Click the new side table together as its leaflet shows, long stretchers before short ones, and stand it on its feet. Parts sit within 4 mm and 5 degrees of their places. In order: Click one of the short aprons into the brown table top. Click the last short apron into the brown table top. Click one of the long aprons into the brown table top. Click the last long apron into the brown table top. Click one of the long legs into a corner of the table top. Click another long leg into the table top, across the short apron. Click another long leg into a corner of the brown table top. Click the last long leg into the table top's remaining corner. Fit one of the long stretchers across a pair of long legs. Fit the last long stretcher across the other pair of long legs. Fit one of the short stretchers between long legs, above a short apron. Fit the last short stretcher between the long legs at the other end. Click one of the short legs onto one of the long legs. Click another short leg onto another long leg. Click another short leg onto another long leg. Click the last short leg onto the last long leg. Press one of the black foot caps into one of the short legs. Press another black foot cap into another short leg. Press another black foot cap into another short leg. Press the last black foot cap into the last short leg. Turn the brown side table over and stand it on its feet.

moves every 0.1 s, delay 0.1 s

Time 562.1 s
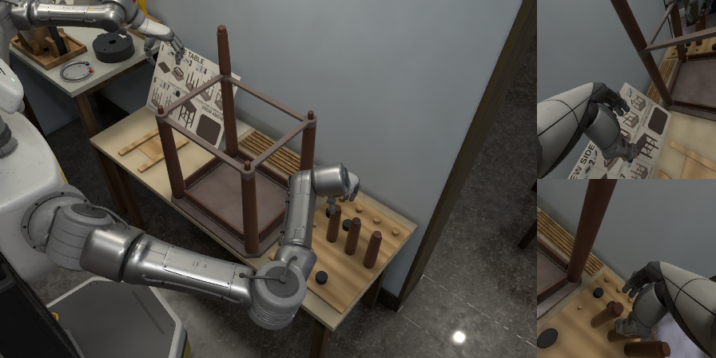C548 R547758461500600500556500583052t513516633i525585635m506585636r488585632e499703357 L411719581500600500402500481064t512490634i525409635m507409635r488408631e300668557

hold
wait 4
R499499500
hold
hold
hold
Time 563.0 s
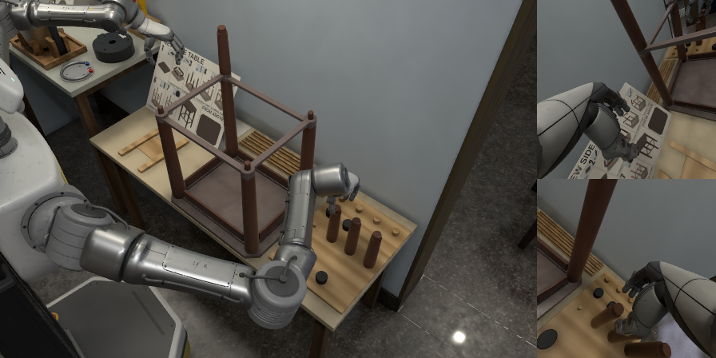C548 R547758461500600500556500583052t513516633i525585635m506585636r488585632e499703358 L411719581500600500402500481064t512490634i525409635m507409635r488408631e300668557

R499508499t501504501i500497500m500496500r501496500
R499518499t501505501i500495500m500495500r501495500
R499522499t501505500m500495500r500495500
R499519500t501505500i500495500m501495500r500494500
R499516500t501504500i500495500m501495500r500494500
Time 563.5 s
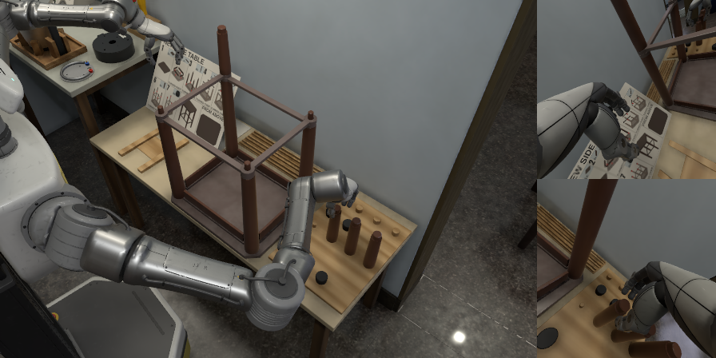C548 R547765461500600500556500583042t514522634i525580635m506579636r489579632e499706358 L411719581500600500402500481064t512490634i525409635m507409635r488408631e300668557

R499513499t501504500i500495500m500495500r500494500
R499509499t501504500i500495500m500494500r500494500
R499506500t501504500i500495500m500494500r500494500
R500503500t501504500i500495500m500494500r500494500
Rt500499500i500495500m500499500r500494500
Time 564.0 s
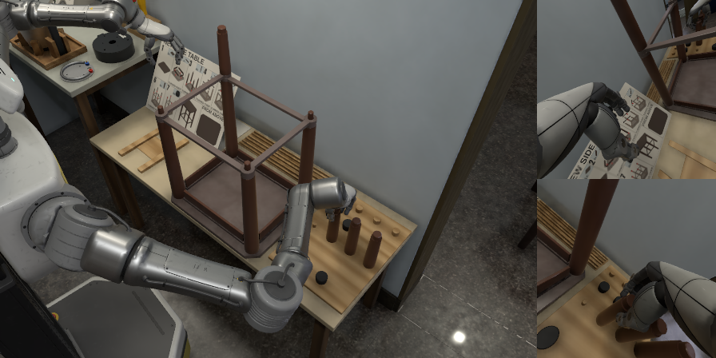C548 R546771462500600500556500583028t515527634i525572635m507571636r489569632e498710359 L411719581500600500402500481064t512490634i525409635m507409635r488408631e300668557

Rt500499500i500495500r500494500
Rt500502500i499500500m500498499r500497500
Rt502518496i499494498m500494498
Rt503529491i498488496m500491497
R499498499t503529491i498485495m499490497
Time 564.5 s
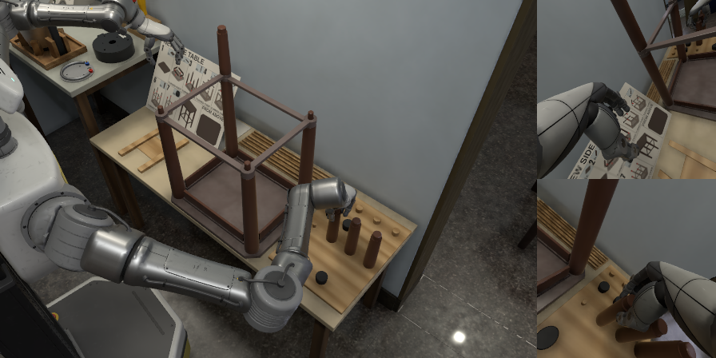C548 R547771462500600500556500583024t515529634i525569635m507570636r489563632e498710359 L411719581500600500402500481064t512490634i525409635m507409635r488408631e300668557

R499488499t503527491i498484495m499489496
R500474499t502527491
R500454500499499500500t503528490i498483494m500488495
R499439499499498500500t502528490e508465498
R499430500499497500500t502528490e508461500
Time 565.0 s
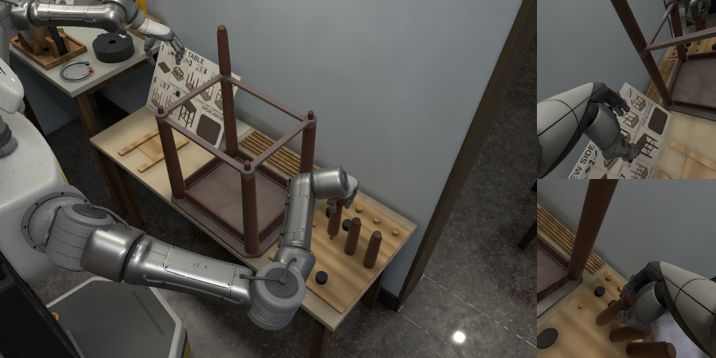C548 R547758462500600500555500583023t515530634i525569636m506570636r489563632e499705358 L411719581500600500402500481064t512490634i525409635m507409635r488408631e300668557

R500428499499496500500t503532488i498481493m500487495e507460502
R500427500498494501500t503535485i497479491m500486494
R500427500498494501500t504537484i497478491m500485494
R499427500498494501500t503537484
R500427499498494501500t503536485
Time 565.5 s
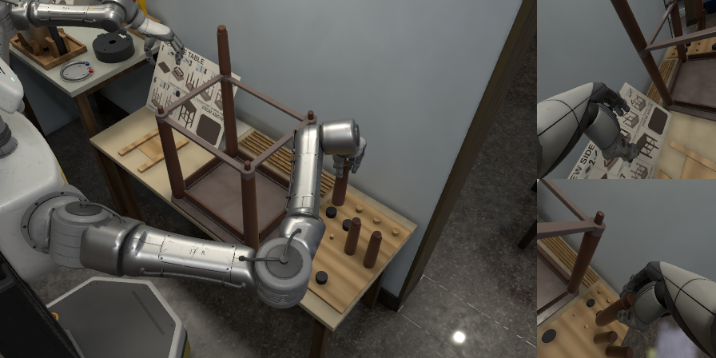C548 R547721462500600497548502588022t515531634i525569635m507570636r489563632e502685359 L411719581500600500402500481064t512490634i525409635m507409635r488408631e300668557

R499426500498493501500t503536485
R498426500498493501500t503536484
R493427502498494500500t503536484
R485430505498493500500t503536484e498465525
R472437511498492501500t503536485e496466525
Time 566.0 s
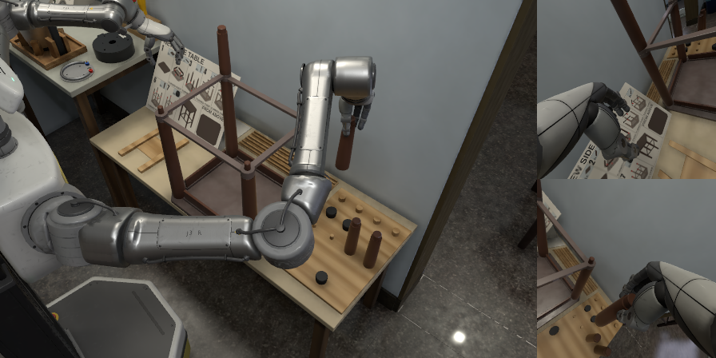C548 R545683462500600494537506593022t515531634i526568635m507570636r489563632e503667367 L411719581500600500402500481064t512490634i525409635m507409635r488408631e300668557

R460446516498492501500t503536485
R449460520498492500500t503536485
R440474523498492500500t503536485
R436488524498493501500t503536485
R435497525498493501500t503536485
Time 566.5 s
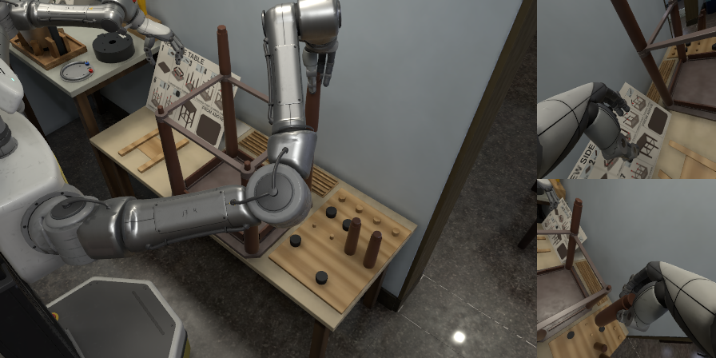C548 R520662473500600490523510597022t515531634i526568635m507570636r489563632e501654377 L411719581500600500402500481064t512490634i525409635m507409635r488408631e300668557

R434502526498494501500t503536485e497495524
R433504526498494501500t503536485m499484493e496494527
R433505526499494502500t503536485e495496530
R434505525499494502500t503536485
R434505525499494501500t503536485
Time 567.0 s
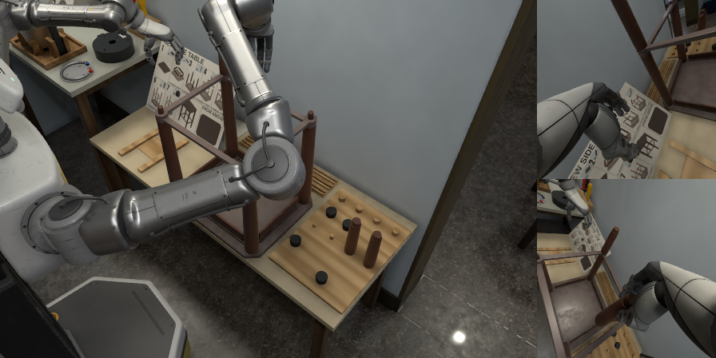C548 R485663487501599487512513598022t515531634i526568635m507570636r489563632e499650390 L411719581500600500402500481064t512490634i525409635m507409635r488408631e300668557

R434505525499494501500t503536485
R434505525499494501500t503536485
R434504525499494501500t503536485
R434504525499494501500t503536485
R435504525499494501500t503536485
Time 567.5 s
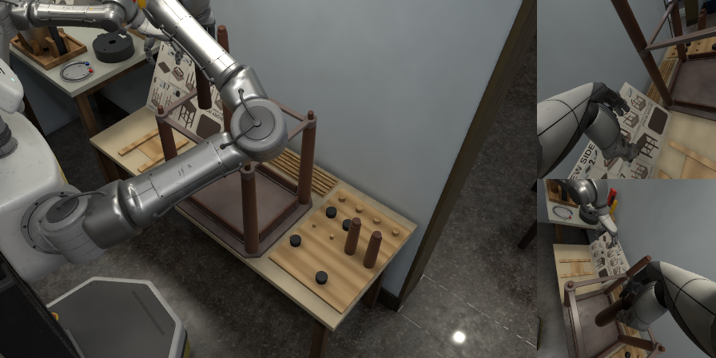C548 R451666502502599484501516599022t515531634i526568635m507570636r489563632e492647412 L411719581500600500402500481064t512490634i525409635m507409635r488408631e300668557

R437504524499494501500t503536485e473492542
R441504521499494501500t503536485
R455508516499496501500t503536485
R471512510500497501500t503536485
R487512504t503536485
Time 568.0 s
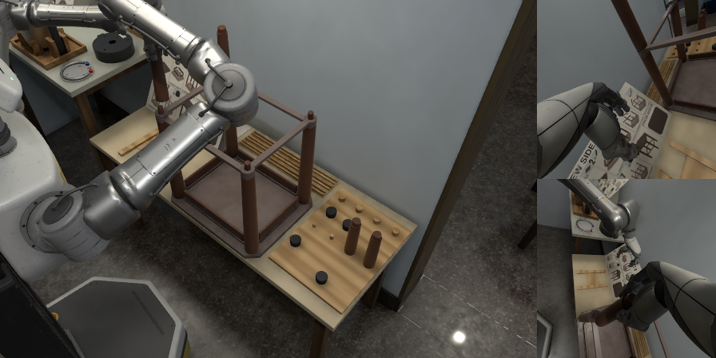C548 R422670514503598481492520598022t515531634i526568635m507570636r489563632e479643433 L411719581500600500402500480064t512490634i525409635m507409635r488408631e300668557

R496510500t503536485
R500505498t503536485
Rt503536485
Rt503536485
Rt503536485
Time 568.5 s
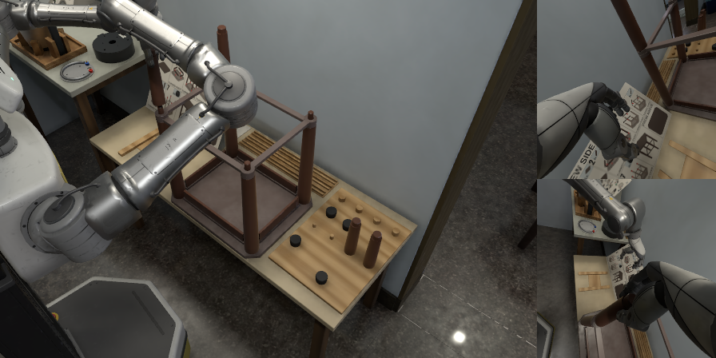C548 R420673515502598481491519598022t515531634i526568635m507570636r489563632e478645435 L411719581500600500402500481064t512490634i525409635m507409635r488408631e300668557

Rt503536485
R500502498501500500500t503536485
R499505497502500500500t503536485
R500504496t503536485
R501501494t503536485
R501500493501500500500t503536485
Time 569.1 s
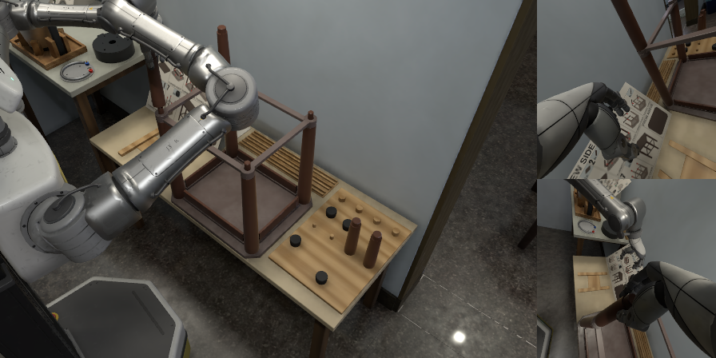C548 R420675514502598483491517598022t515531634i526568635m507570636r489563632e479646435 L411719581500600500402500481064t512490634i525409635m507409635r488408631e300668557

R500500493502500500500t503536485
R500500492504500500500t503536485
R501500490507500500500t503536485
R501501487509500501500t503536485
R501502487509500502500t503535485
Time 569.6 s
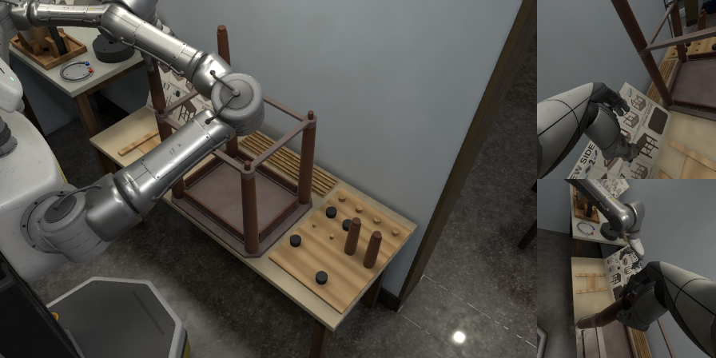C548 R420676511502599489491511599022t515531634i526568635m507570636r489563632e482648431 L411719581500600500402500481064t512490634i525409635m507409635r488408631e300668557

R501504489509500501500t503535485
R501507491507500501500t503535485
R500509494t503535485
R500510497t503535485
R499510498t503535485
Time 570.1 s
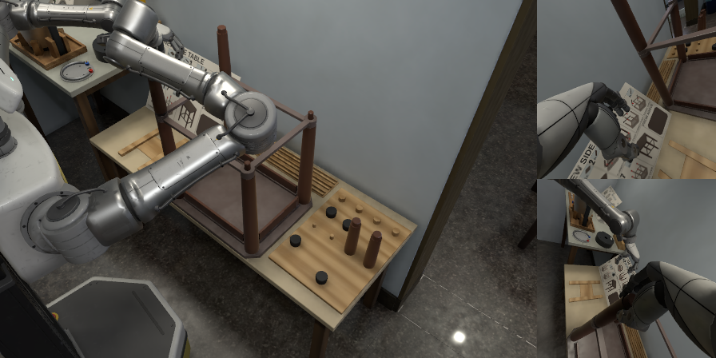C548 R420679507501600503491497600022t515531634i526568635m507570636r489563632e488654425 L411719581500600500402500481064t512490634i525409635m507409635r488408631e300668557

R499508498t503535485
R500509498500500500500t503536486m499484493
R501510499t503536485
Rt504537484m499486495
Rt504537484
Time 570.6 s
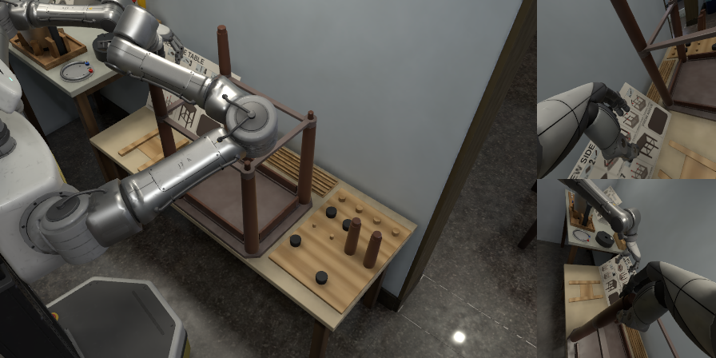C548 R420681507501600504491497600022t515531634i526568635m507570635r489563632e489656425 L411718581500600500402500481064t512490634i525409635m507409635r488408631e300668557

R500509499t504537484
Rt504537485
R500508499t504537485
R500504499t504537485
R499499498500500500500t504537485
R499497498t504537485
R499495498t504537484i497479492
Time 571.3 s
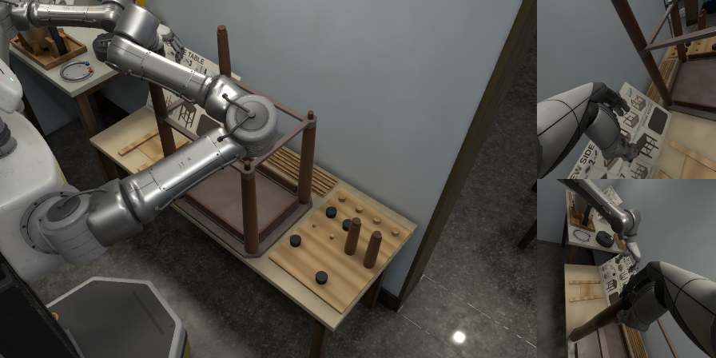C548 R420680507500600503491497600022t515531634i526568635m506570636r489563632e489655425 L411719581500600500402500481064t512490634i525409635m507409635r488408631e300669557

Rt503531489i497483494m500488496
R499495498t503530489m500488495
Rt504534487i497481493m500487495
Rt504537484i497478492m499485494
Rt503529489i497483494m499489495
R499497498t501510498i498494499m500496499
R499498498t500499500i500501500m501500500
R500497498m501501500r500501500
R500495498t500500499i500501499r500502500
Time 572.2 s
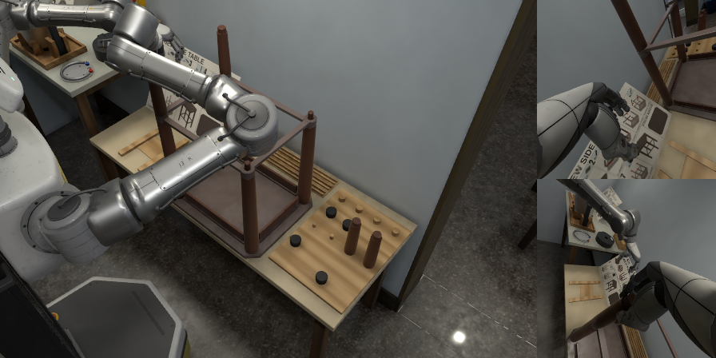C548 R420680507500600503491497600026t515529634i526570636m507571637r489563632e489655425 L411719581500600500402500481064t512490634i525409635m507409635r488408631e300668557

R500486498t500500499m500501499r500502500
R501475498t500498500i500503500m500502500r500504500
R509463495t499494500i500506500m500506499r500508500
R521458490500501500500t499492500i500509500m500508499r500511500
R540470482500503500500t499492500i499510500m500509499r500511500
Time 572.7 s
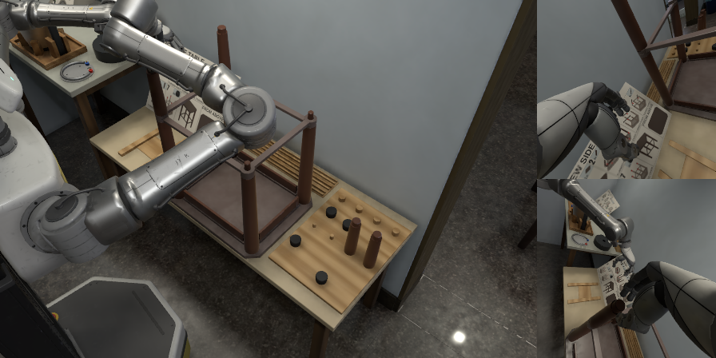C548 R423668506500600503491497600035t514525634i526575635m507577636r489571632e488649423 L411719581500600500402500481064t512490634i525409635m507409635r488408631e300668557

R556487476500504500500t499494500i499508500m500507500r500512500
R565497473500505500500
R566498473499505500500e520510451
R564497473499504500500
R564497474499504499500
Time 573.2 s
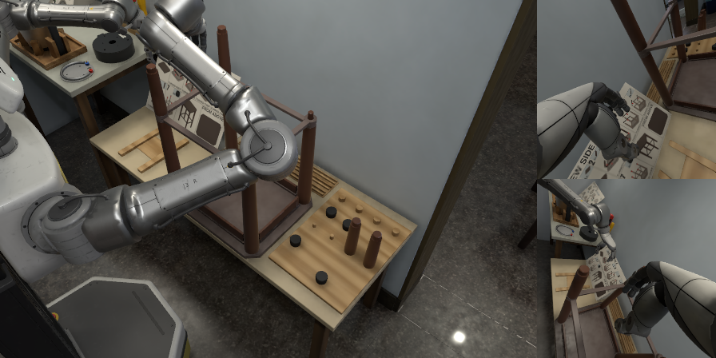C548 R453662493500600503498497600052t513517634i525585635m507585636r489585632e497650401 L411719581500600500402500481064t512490634i525409635m507409635r488408631e300668557

R565497474499504499500
R565497473499505500500
R564498473500505500500
R564498473500504499500
R564497473499504499500
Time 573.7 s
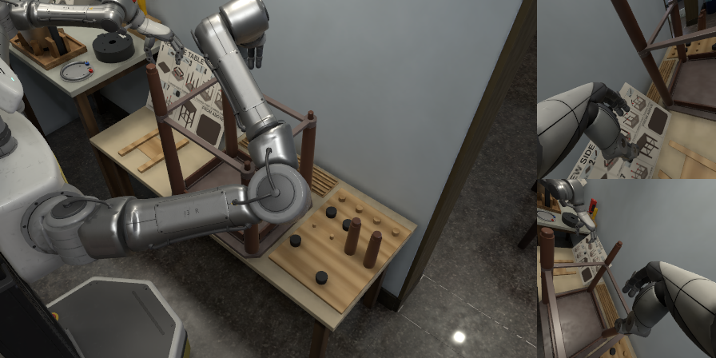C548 R487661479500600503506497600052t513517634i525585635m507585636r489585632e501655379 L411719581500600500402500481064t512490634i525409635m507409635r488408631e300668557

R564497473499505500500
R564498474500505500500
R565498474500505499500e499500487
R565499474499505499500
R564501474499505499500
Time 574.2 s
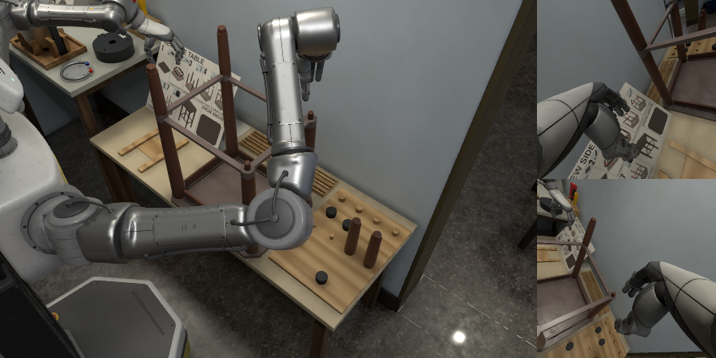C548 R522660465500600502514498599052t513517634i525585635m507585636r489585632e501657368 L411719581500600500402500481064t512490634i525409635m507409635r488408631e300668557

R562510475500505499500
R559521476500505499500
R552535479499506499500
R542548483499507499500
R529558488499506499500e502525488
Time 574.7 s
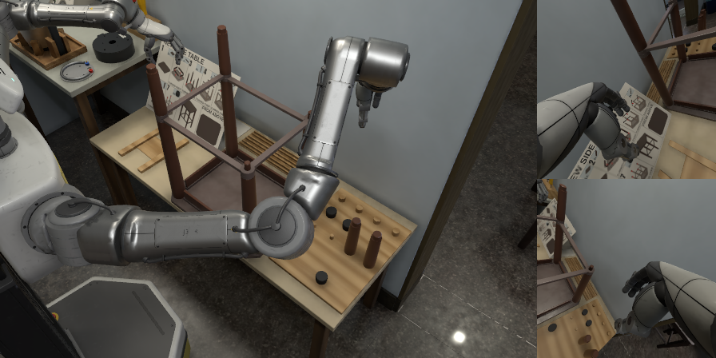C548 R552671452499600501523499597052t513517634i525585635m507585636r489585632e502661366 L411719581500600500402500481064t512490634i525409635m507409635r488408631e300668557

R518565492500505499500
R509568496500505499500
R502570499500505499500
R499570500500505500500
R498569500500504500500
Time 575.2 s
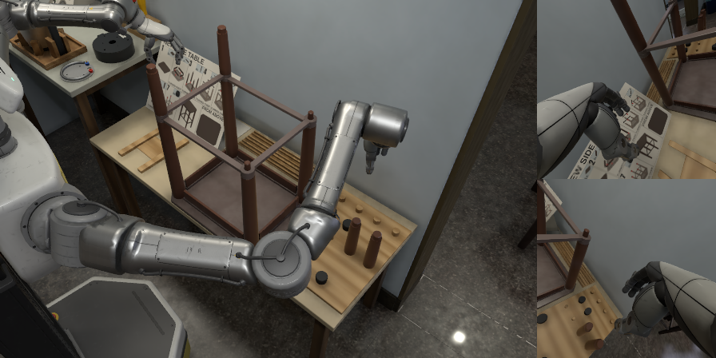C548 R560707449500600501533499595052t513517634i525585635m507585636r489585632e502677358 L411719581500600500402500481064t512490634i525409635m507409635r488408631e300668557

R499568500500504500500e497530494
R499569499500504500500e497528496
R499566499500504500500
R499562500500504499500
R499550500
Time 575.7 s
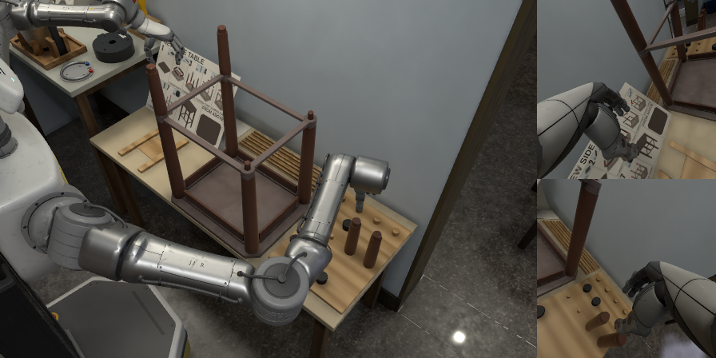C548 R560743449499600500539500592052t513517634i525585635m507585636r489585632e500692354 L411719581500600500402500481064t512490634i525409635m507409635r488408631e300668557

R499537500
R499522499
R498513499
R499504500
hold
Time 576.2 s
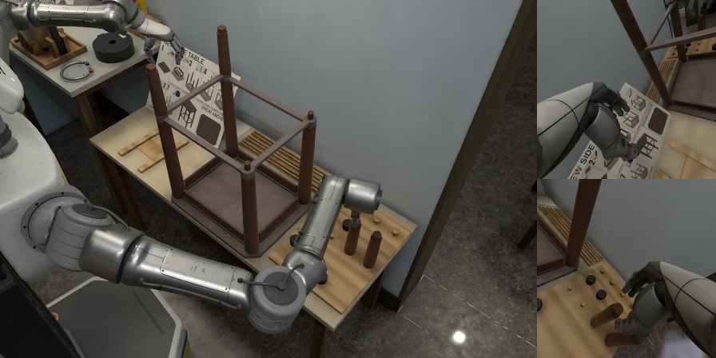C548 R559758449500600500541500591052t513517634i525585635m507585636r489585632e499702354 L411719581500600500402500481064t512490634i525409635m507409635r488408631e300668557

R500499499
hold
R499501499t500502501i500498500m500498500r500498500
R499509500500501500500t501505501i500495500m500494500r500494500
R499518500t501505500
R499521500t501505500i500495500m500494500r500494499
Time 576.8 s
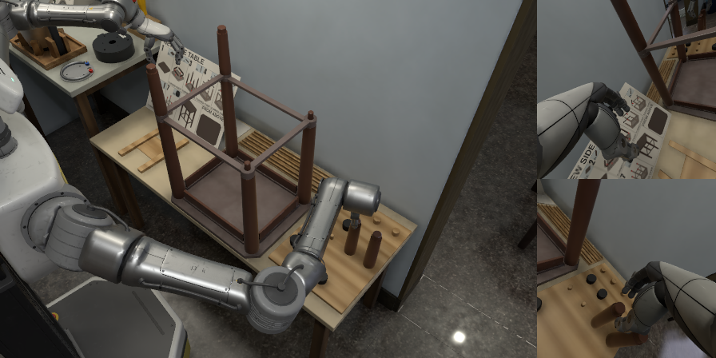C548 R559761450500600500541500591045t514520634i525581635m507581636r489581632e499703355 L411719581500600500402500481064t512490634i525409635m507409635r488408631e300668557

R499519500t501505500i500495500m500494500r500494499
R499516500i500495500m500494500r500495500
R499513499t501504500i500495500m500494500r500496500
R499509499t501505500i500495500m500494500r500496500
R499506500500500500500t501505500i500495500m500494500r500495500
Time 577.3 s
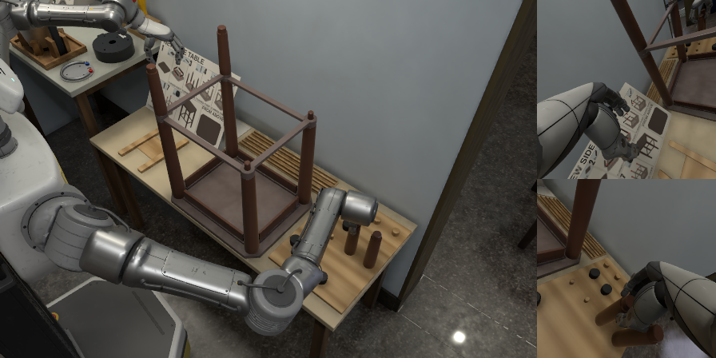C548 R559770450500600500542500591030t515527634i525574635m507572636r489573631e498708356 L411719581500600500402500481064t512490634i525409635m507409635r488408631e300668557

Rt500500499i500495500m500499500r500495500
Rt500499500i500495500r500495500
Rt501510498i500497499m500496498r500495500
Rt503526493i499490496m499492497
Rt505538485i498483493m499488495
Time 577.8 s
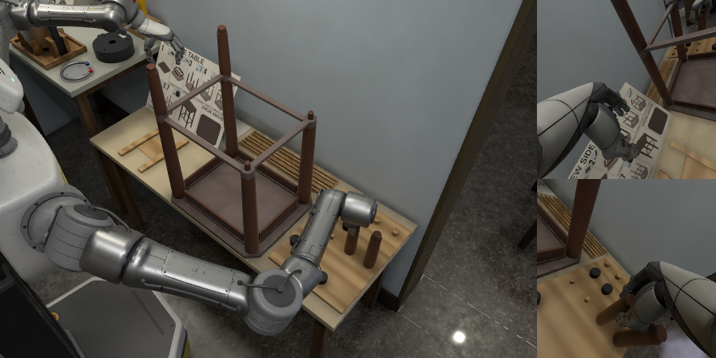C548 R559771450500600500542500591025t515528634i525569635m507570636r489565631e498709357 L411719581500600500402500481064t512490634i525409635m507409635r488408631e300668557

Rt504536486i498481493m499487495
R500498499t502527491i498485495m500489496
R500488499t502526491
R500474499t502526491
R499455500t503529490i498484495
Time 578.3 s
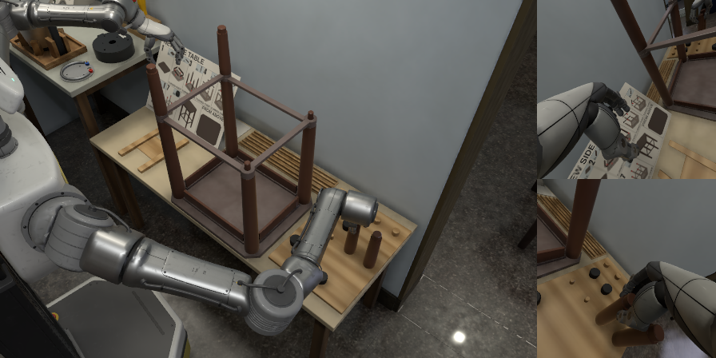C548 R560768450500600500542500591023t515531634i525569635m506570636r489564631e498708356 L411719581500600500402500481064t512490634i525409635m507409635r488408631e300668557

R499442499501499500500t503529490e506471496
R499433499502497500500t503532487i497482493m500487495
R499430499502496500500t504535485i497479492m499486494
R499429499502496500500t504537484m499485494
R500428499503495500500t504536485i497478492
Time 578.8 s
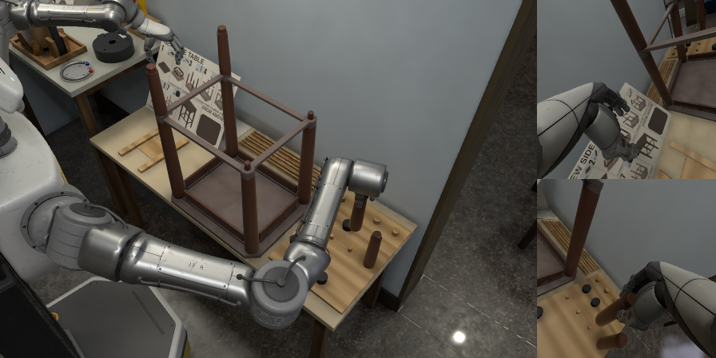C548 R559737450501600502538498593022t515531634i526570635m506570636r489564631e500694353 L411719581500600500402500481064t512490634i525409635m507409635r488408631e300668557

R500428499503495500500t504536485
R500428499503495500500t504536485
R499428499503495500500t504536484e503469511 Le503501501
R499429499502495499500t504536484i497478491
R498429500503495499500t503533486i497480492m500486494
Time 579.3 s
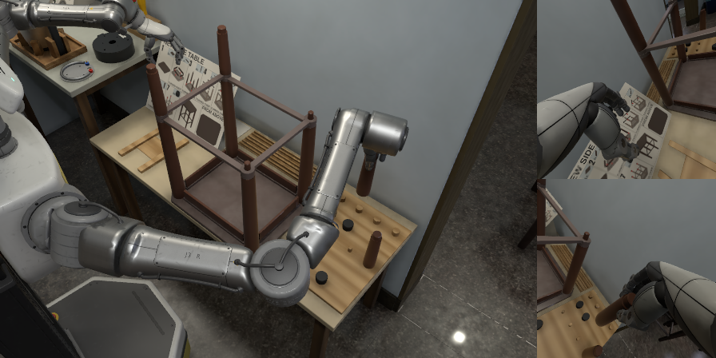C548 R560700450501600508529492595022t515532634i525570635m506570636r489564631e501678354 L411719581500600500402500481064t512490634i525409635m507409635r488408631e300668557

R496430503503495500500t502529489i497482493m500487495
R489435511503494500500t501525492i498484495m500488496
R480442523504494499500t502527490i498483494m500488495
R469460536504494499500t501526491i498484494e501483527
R461478546503494499500t502528490i498483494e501491526
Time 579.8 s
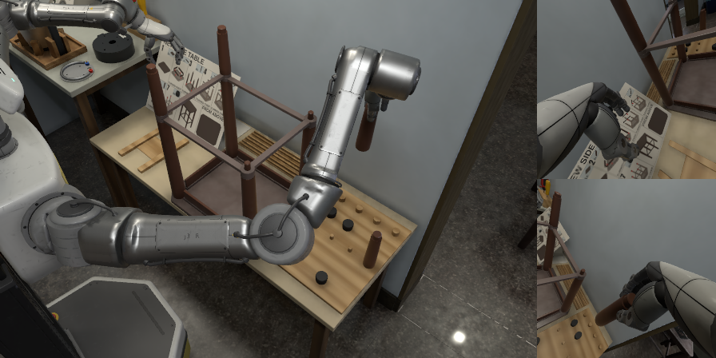C548 R554667457502599514519486597023t515531634i525570635m507570636r489564631e502664365 L411719581500600500402500481064t512490634i525409635m507409635r488408631e300668557

R458495551503494499500t502531488i498481493m500487495
R458505552504494499500t503535485i497479492m500486494
R459510550504495499500t503537485
R462511545503496500500t503536485i497479492
R470513534502497500500t503536485
